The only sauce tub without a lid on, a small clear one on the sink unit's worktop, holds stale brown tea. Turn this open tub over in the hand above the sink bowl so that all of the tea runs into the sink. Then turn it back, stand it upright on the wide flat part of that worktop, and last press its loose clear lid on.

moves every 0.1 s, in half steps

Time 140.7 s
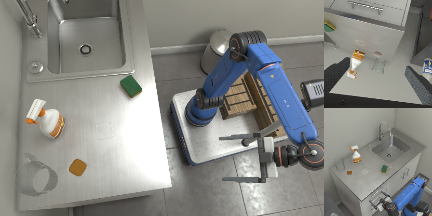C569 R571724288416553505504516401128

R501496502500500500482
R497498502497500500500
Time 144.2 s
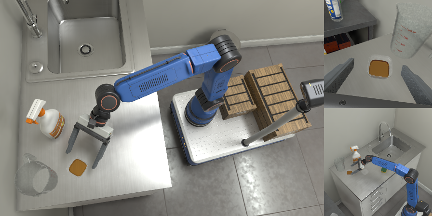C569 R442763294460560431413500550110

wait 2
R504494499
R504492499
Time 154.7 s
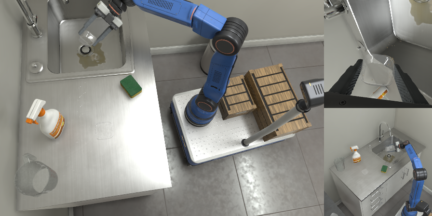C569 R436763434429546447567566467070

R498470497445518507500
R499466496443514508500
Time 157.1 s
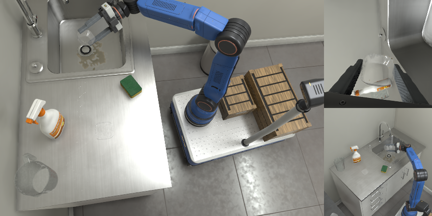C569 R435755429422525442536593491070

R504508489566480521500
R506508488564478519500
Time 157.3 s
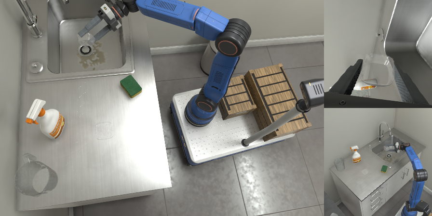C569 R436757428425533443529594517070

R507508482562478519500
R506506465556482518500
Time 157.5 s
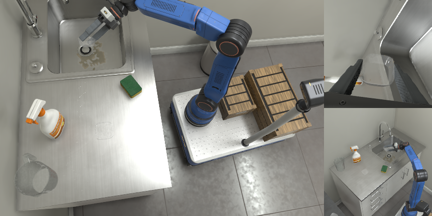C569 R436758426426541446521589540070

R509504446553486517500
R514500422548490517500
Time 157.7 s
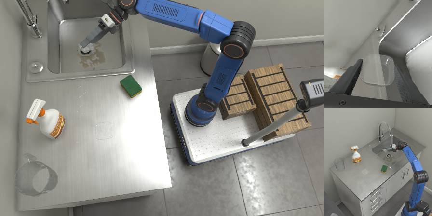C569 R437759420426546451513581557070

R516498405543492517500
R517498397542496516500
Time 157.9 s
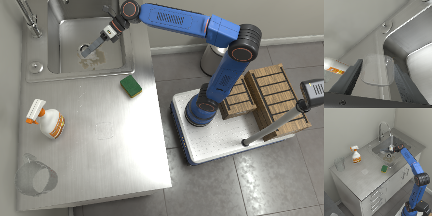C569 R438759409424549457506571570070

R518498394541496514500
R519498393540496513500
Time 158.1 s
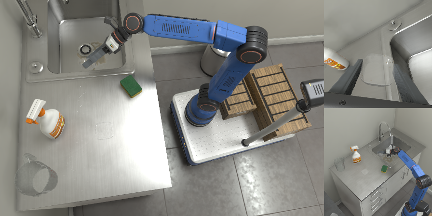C569 R440759398422551464502560580070

R518500394540494510500
R519496396540494507500
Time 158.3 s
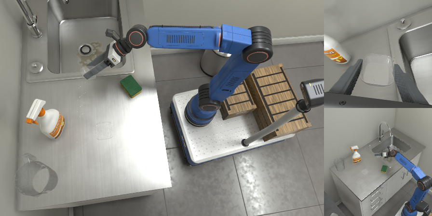C569 R441760389421553469499551586070

R518498398539494505500
R520496400538492507500
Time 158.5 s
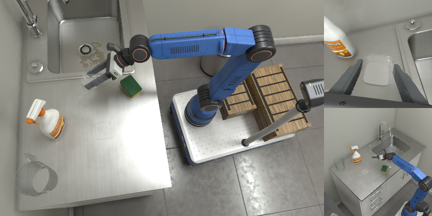C569 R443760375420556477496534594070

R516498402536492505500
R515498401537492502500
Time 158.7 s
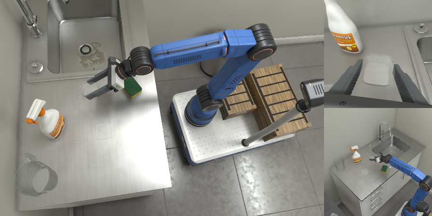C569 R444760365420557482493521598070

R514500399536492501500
R506504398528494501500
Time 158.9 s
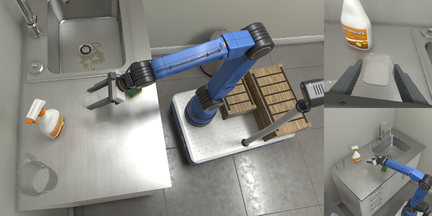C569 R446760354420559488491508599070

R495508401521494502500
R484514402513496500500
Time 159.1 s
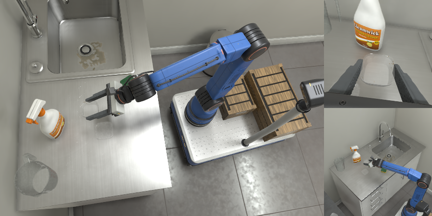C569 R444762343420560491489501599070

R477516407
R472520406
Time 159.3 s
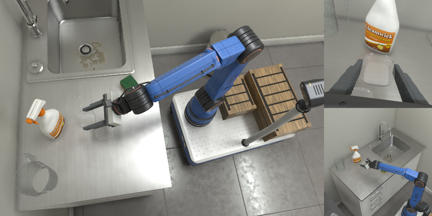C569 R441764333421560491489500599070

R472520406
R474520416
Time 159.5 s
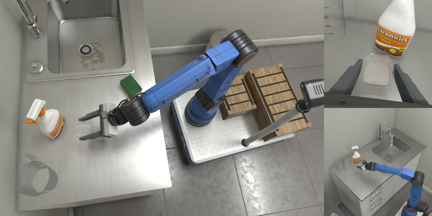C569 R438767323421560491489500599070

R478522431
R484522452
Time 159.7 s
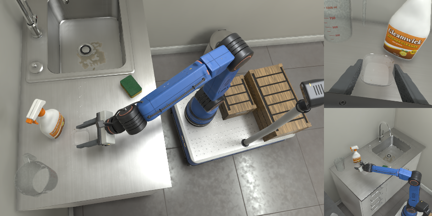C569 R435769316421560491489500599070

R488524471
R493524488
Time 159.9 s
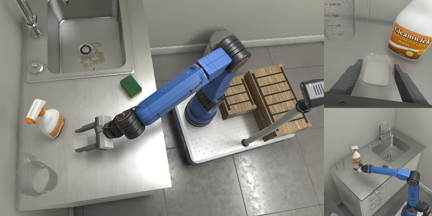C569 R434772314421560491489500599070

R496522495
R497514500
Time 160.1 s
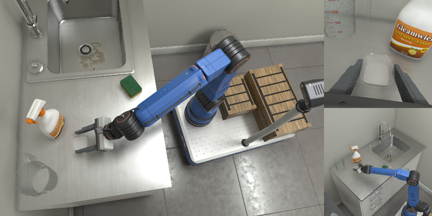C569 R434775314421560491489501599070

R498508501500500500534
R500502500
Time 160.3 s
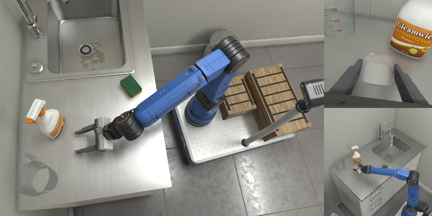C569 R433776314421560491489500599070

hold
hold
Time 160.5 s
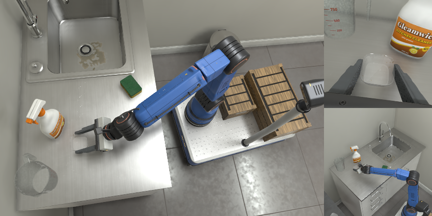C569 R433776314421560491489501599075

hold
hold
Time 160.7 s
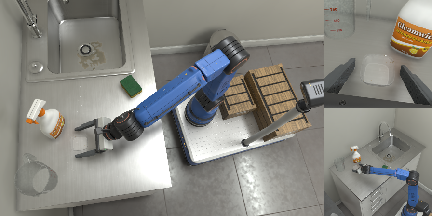C569 R433776314421560491489501599104

hold
R507494502
